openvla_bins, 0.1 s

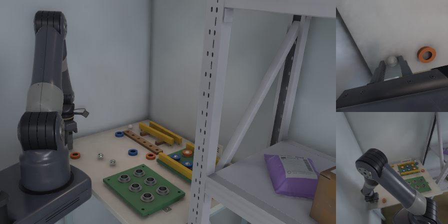R -439 143 1412, -5 93 36, 65 30 -70, 37. Base. Camera 1481, 5 -93 -36

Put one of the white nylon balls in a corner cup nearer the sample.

128 128 128 128 128 128 0 128 128 128
